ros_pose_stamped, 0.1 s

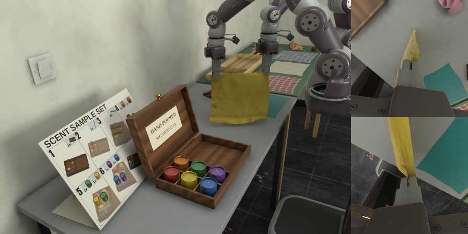R 322 49 255, 0 1 -100, 66 -75 0, 2. L 488 192 257, 1 0 -100, 66 -75 1, 2. Base. Camera -5 1253 650, 50 -74 -45, -85 -53 -6
right_pose: {position: {x: 0.3218, y: 0.0488, z: 0.2548}, orientation: {x: -0.935, y: -0.353, z: -0.003, w: 0.003}}
right_gripper: {position: 0.0020}
left_pose: {position: {x: 0.4876, y: 0.1915, z: 0.2570}, orientation: {x: 0.937, y: 0.350, z: 0.004, w: 0.002}}
left_gripper: {position: 0.0021}
base: {forward: 0.0000, left: 0.0000, turn_left: 0.000}

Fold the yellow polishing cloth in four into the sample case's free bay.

right_pose: {position: {x: 0.3217, y: 0.0487, z: 0.2562}, orientation: {x: -0.936, y: -0.353, z: -0.001, w: 0.003}}
right_gripper: {position: 0.0018}
left_pose: {position: {x: 0.4879, y: 0.1914, z: 0.2600}, orientation: {x: 0.937, y: 0.350, z: 0.004, w: 0.001}}
left_gripper: {position: 0.0016}
base: {forward: 0.0000, left: 0.0001, turn_left: 0.000}
